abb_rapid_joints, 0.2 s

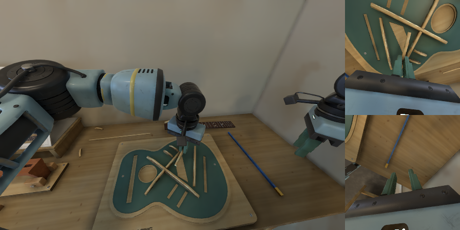R joints 148 56 -110 100 -74 91 -21, 504 -332 126, 0 0 -100, 88 -47 0, 33. L joints 136 14 -104 93 106 -81 58, 491 22 63, 1 2 -100, 31 95 3, 6. Torso joints 389. Base. Camera 208 15 411, 81 14 -57, 17 -99 0
T_ROB_R: MoveAbsJ [147.8,56.4,-110.4,100.3,-73.5,91.5,-21.0], vmax, fine, tool0;
T_ROB_R: g_MoveTo 32.8;
T_ROB_L: MoveAbsJ [135.8,14.0,-103.7,93.0,105.8,-81.4,57.9], vmax, fine, tool0;
T_ROB_L: g_MoveTo 5.8;
Set_torso [389.1];
Set_base [0.0,0.0,0.0];

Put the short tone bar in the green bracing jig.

T_ROB_L: MoveAbsJ [135.4,7.7,-103.1,92.0,106.6,-79.5,73.4], vmax, fine, tool0;
T_ROB_L: g_MoveTo 0.0;
